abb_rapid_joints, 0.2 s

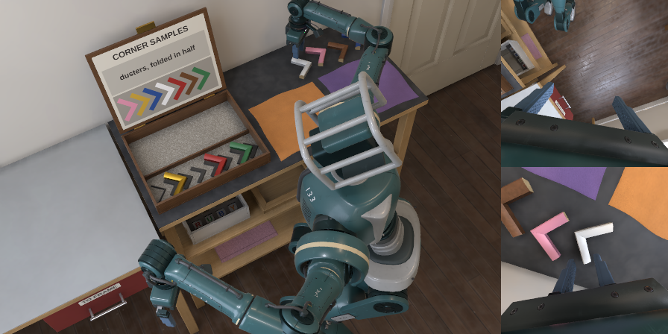R joints 76 106 -75 82 94 -91 -8, 258 -669 62, 2 0 -100, 27 96 0, 34. L joints -11 129 30 89 129 -103 18, 386 388 305, 0 0 -100, 0 100 0, 110. Torso joints 263. Base. Camera 39 806 1521, 17 -54 -83, -98 -19 -8
T_ROB_R: MoveAbsJ [75.9,105.9,-75.2,82.0,94.0,-90.9,-7.8], vmax, fine, tool0;
T_ROB_R: g_MoveTo 33.8;
T_ROB_L: MoveAbsJ [-11.1,129.1,29.9,89.1,129.2,-102.9,18.1], vmax, fine, tool0;
T_ROB_L: g_MoveTo 110.0;
Set_torso [262.8];
Set_base [0.0,0.0,0.0];

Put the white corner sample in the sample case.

T_ROB_R: MoveAbsJ [74.7,105.9,-78.7,82.4,95.0,-86.3,-8.3], vmax, fine, tool0;
